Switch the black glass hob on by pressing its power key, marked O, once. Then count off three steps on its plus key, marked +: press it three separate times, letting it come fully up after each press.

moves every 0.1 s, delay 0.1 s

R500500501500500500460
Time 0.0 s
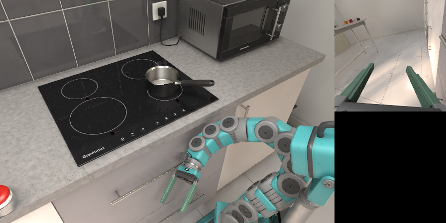C541 R507706358453529417426538555080e592657406

R501491499501502500460
R503479496504505499460
R504467496507507498500
R503457499508510497460e526484457
R501451504508512497460e526485465
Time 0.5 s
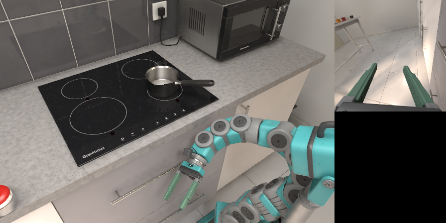C541 R508695357447537424432535564060e598652394

R499450510508512497460e520484475
R495451516508511497460e511483485
R492452521508511497462e503482491
R488454526509512498500e497482499
R484457531509512498500e491482504
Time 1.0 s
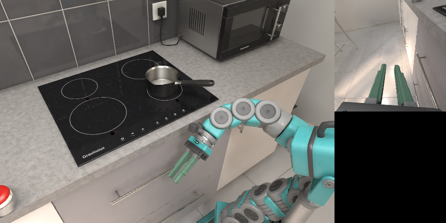C541 R507668364436552444449526582015e607643381

R480461535508512497500e482482507
R476466538509512497500e475482508
R472472540509512498500e470485510
R467477542509512498500e465487510
R464485539508512498500e461490507
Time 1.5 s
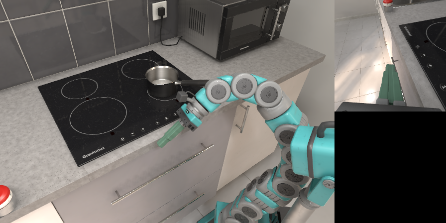C541 R495649383429564470470512595000e596633384

R463494534508511498500
R468501528506509498500
R475504520505507499500
R485505512
R494502505
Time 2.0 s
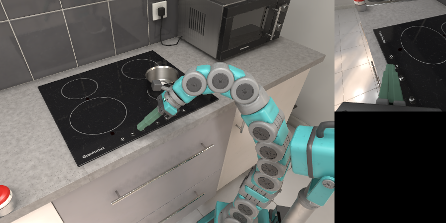C541 R479647396429570490486500599000e577630385

hold
hold
hold
hold
R500500502
hold
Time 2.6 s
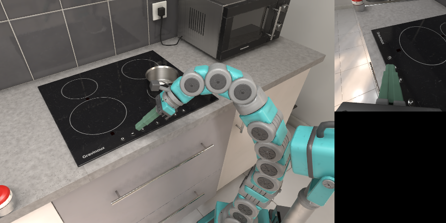C541 R478647397428569490486500599000e576630385

hold
R499500501
R490504499501501500500
R479508497
R472511496
R471512496500500500500
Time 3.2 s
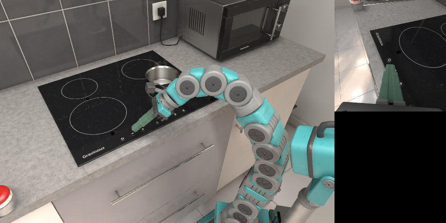C541 R473649396429570491487500599000e572630384

R479512497
R488511499
R496508500
R499504501
R501502501
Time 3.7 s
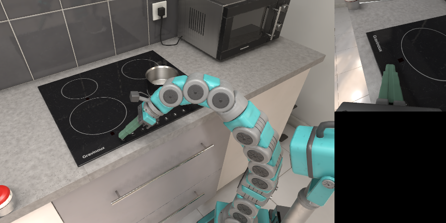C541 R464656395429570491487500599000e565632383

R501501501
R501501500
R500501500
R501502501
R501502501
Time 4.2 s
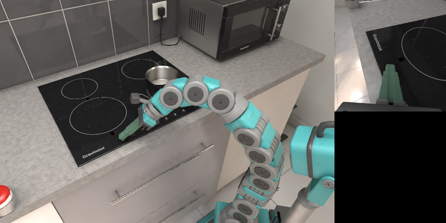C541 R464657395429570491487499599000e566632383

R501503501
hold
R501504501
hold
hold
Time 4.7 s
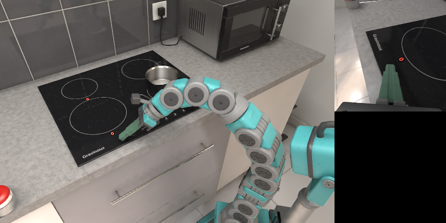C541 R464657395428569491487499599000e567633382

R501497501
R502491502
R510487508
R519486514
R529491521
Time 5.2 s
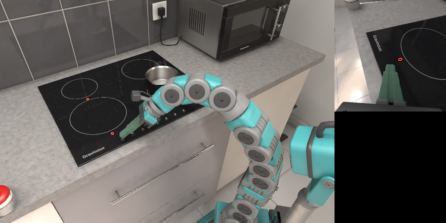C541 R465654396429570491487499599000e567632384

R534498524
R529505519
R519509513
R509510507
R502508503
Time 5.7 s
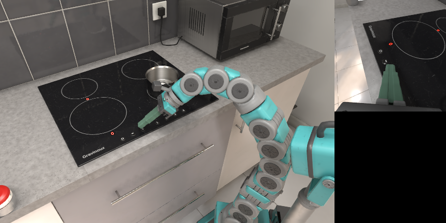C541 R480654405428569491487499599000e579631388

R500504501
R500502501
R500502501
hold
R500501501
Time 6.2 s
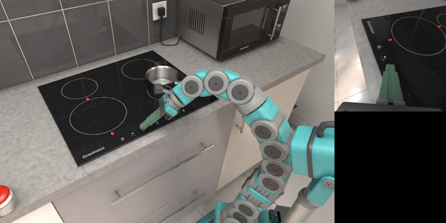C541 R480657406429570491487500599000e580632388

R500502501
R500503501
hold
R500499501
R500495500
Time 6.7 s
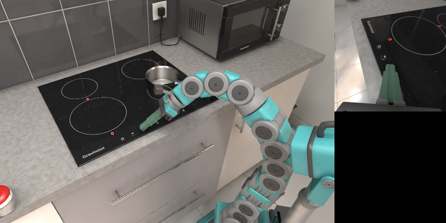C541 R480657406428569491487499599000e580632387

R500493500
R500493501
R500498501
R500504501
R500506501
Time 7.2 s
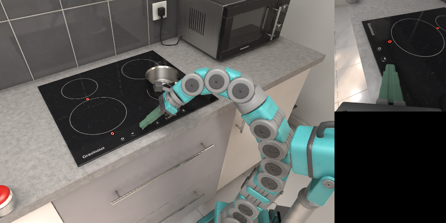C541 R480654406429569491487499599000e579631388

R500503501
R500502500
hold
R501501501
R501502501
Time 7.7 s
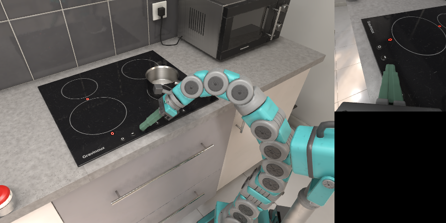C541 R480657406429570491487499599000e580632387

R500503501
hold
R500499501
R500495501
R500493501
